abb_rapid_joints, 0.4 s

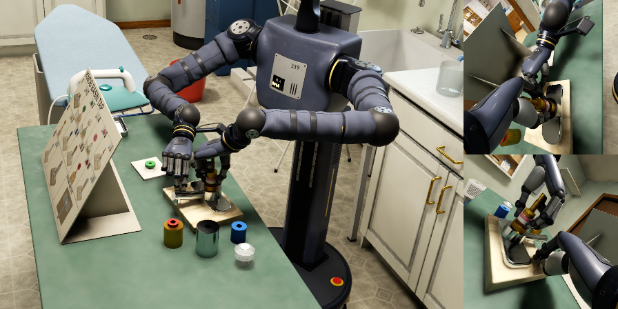R joints 59 27 -70 102 21 -43 46, 605 49 35, 42 32 -85, 67 53 53, 0, tips 16 48 121, 24 52 126, 6 51 125, -10 41 63, -21 40 57. L joints 95 42 -92 86 115 -61 -38, 573 129 88, 0 0 -100, -25 97 0, 23, tips 15 -27 124, 23 -65 125, 6 -65 125, -10 -40 62, -21 -39 56. Torso joints 629. Camera 1540 1027 919, -66 -57 -50, -68 73 6
T_ROB_R: MoveAbsJ [59.0,26.8,-69.6,102.1,20.9,-43.4,45.8], vmax, fine, tool0;
T_ROB_R: g_MoveTo 0.0;
T_ROB_R: Set_thumb [15.7,48.0,121.3];
T_ROB_R: Set_index [24.3,51.8,126.0];
T_ROB_R: Set_middle [6.4,50.6,124.7];
T_ROB_R: Set_ring [-9.6,40.9,62.8];
T_ROB_R: Set_little [-21.0,39.8,57.1];
T_ROB_L: MoveAbsJ [95.1,42.5,-92.0,85.9,115.3,-61.0,-37.7], vmax, fine, tool0;
T_ROB_L: g_MoveTo 22.7;
T_ROB_L: Set_thumb [15.1,-26.9,124.3];
T_ROB_L: Set_index [23.4,-64.5,125.3];
T_ROB_L: Set_middle [6.2,-64.6,124.9];
T_ROB_L: Set_ring [-9.7,-40.0,62.1];
T_ROB_L: Set_little [-20.6,-39.0,56.2];
Set_torso [628.6];

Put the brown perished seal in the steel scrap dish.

T_ROB_R: MoveAbsJ [58.5,26.3,-70.4,100.4,21.4,-42.9,45.5], vmax, fine, tool0;
T_ROB_R: Set_thumb [16.1,47.5,121.7];
T_ROB_R: Set_index [22.3,45.8,123.7];
T_ROB_R: Set_middle [5.8,44.1,122.9];
T_ROB_R: Set_ring [-9.7,41.1,61.9];
T_ROB_R: Set_little [-20.6,39.8,57.2];
T_ROB_L: MoveAbsJ [96.5,41.9,-90.8,84.6,116.1,-63.4,-37.3], vmax, fine, tool0;
T_ROB_L: g_MoveTo 7.7;
T_ROB_L: Set_thumb [15.9,-35.5,122.3];
T_ROB_L: Set_index [23.5,-59.5,124.4];
T_ROB_L: Set_middle [6.5,-60.1,123.6];
T_ROB_L: Set_ring [-9.6,-40.5,58.1];
T_ROB_L: Set_little [-20.7,-39.7,52.4];
